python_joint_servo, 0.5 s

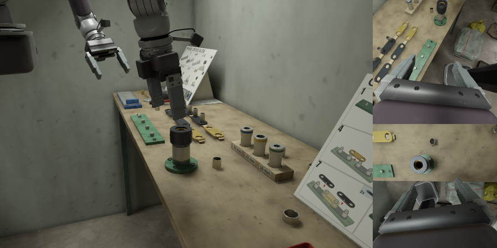R joints 37 35 9 129 102 7 52, 338 -367 187, 18 0 -98, -18 -98 -3, 94. L joints -1 23 42 100 81 43 13, 402 32 219, 7 -68 -73, -99 1 -11, 94. Torso joints 889. Base. Camera -12 -846 347, 61 72 -32, 76 -65 0
right.servo_j([0.648, 0.608, 0.164, 2.245, 1.781, 0.115, 0.904])
right.gripper.move(0.094)
left.servo_j([-0.016, 0.400, 0.725, 1.750, 1.406, 0.755, 0.234])
left.gripper.move(0.094)
torso.move(0.889)
base.move(0.000, 0.000, 0.000)

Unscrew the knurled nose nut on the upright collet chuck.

right.servo_j([0.515, 0.858, -0.207, 2.294, 0.458, 0.129, 2.337])
left.servo_j([-0.015, 0.389, 0.733, 1.748, 1.399, 0.757, 0.242])
torso.move(0.887)
